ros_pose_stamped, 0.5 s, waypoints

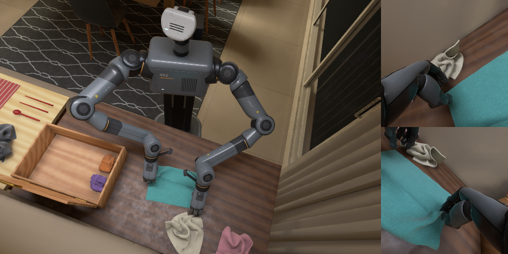R 513 -96 830, -1 0 -100, 99 -10 -1, 0, tips 16 48 120, 25 58 124, 6 52 122, -13 52 121. L 639 121 854, 1 -1 -100, -99 11 -1, 30, tips 17 -24 124, 26 -70 124, 6 -70 124, -15 -70 121. Base. Camera 836 21 2074, -45 4 -89, -5 100 8
right_pose: {position: {x: 0.5133, y: -0.0962, z: 0.8299}, orientation: {x: -0.742, y: -0.670, z: 0.004, w: 0.002}}
right_gripper: {position: 0.0000}
right_thumb: {thumb_x: 0.0164, thumb_y: 0.0478, thumb_z: 0.1196}
right_index: {index_x: 0.0245, index_y: 0.0582, index_z: 0.1240}
right_middle: {middle_x: 0.0056, middle_y: 0.0518, middle_z: 0.1218}
right_ring: {ring_x: -0.0130, ring_y: 0.0523, ring_z: 0.1209}
left_pose: {position: {x: 0.6390, y: 0.1210, z: 0.8538}, orientation: {x: -0.666, y: 0.746, z: -0.007, w: 0.003}}
left_gripper: {position: 0.0298}
left_thumb: {thumb_x: 0.0169, thumb_y: -0.0238, thumb_z: 0.1237}
left_index: {index_x: 0.0256, index_y: -0.0701, index_z: 0.1244}
left_middle: {middle_x: 0.0056, middle_y: -0.0701, middle_z: 0.1243}
left_ring: {ring_x: -0.0147, ring_y: -0.0703, ring_z: 0.1209}
base: {forward: 0.0000, left: 0.0000, turn_left: 0.000}

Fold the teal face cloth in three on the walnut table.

right_pose: {position: {x: 0.5261, y: -0.1024, z: 0.8314}, orientation: {x: -0.738, y: -0.667, z: 0.065, w: 0.073}}
right_thumb: {thumb_x: 0.0204, thumb_y: 0.0677, thumb_z: 0.1097}
right_index: {index_x: 0.0225, index_y: 0.0391, index_z: 0.1173}
right_middle: {middle_x: 0.0056, middle_y: 0.0475, middle_z: 0.1202}
right_ring: {ring_x: -0.0132, ring_y: 0.0521, ring_z: 0.1209}
left_thumb: {thumb_x: 0.0170, thumb_y: -0.0239, thumb_z: 0.1239}
left_index: {index_x: 0.0256, index_y: -0.0703, index_z: 0.1244}
left_middle: {middle_x: 0.0056, middle_y: -0.0700, middle_z: 0.1239}
left_ring: {ring_x: -0.0148, ring_y: -0.0698, ring_z: 0.1209}
